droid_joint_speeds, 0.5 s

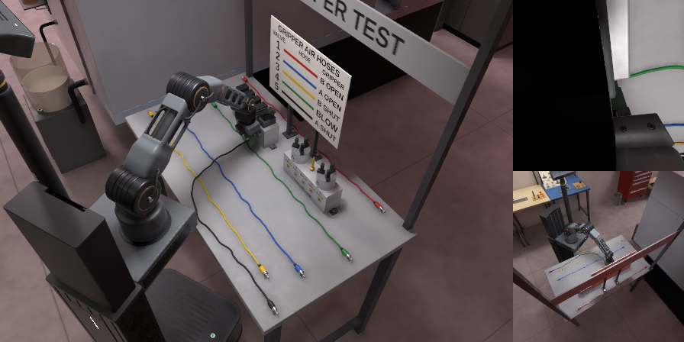R joints 5 52 84 -7 35 30, 617 -58 57, 16 -8 -98, -48 -88 0, 32. Torso joints 583. Base. Camera -435 -671 1227, 58 33 -75, 49 -87 0

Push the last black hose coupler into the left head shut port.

[-0.04, -0.39, 0.42, -0.01, -0.03, 0.08, 0.65, 0.000, 0.000, 0.000, 0.002]
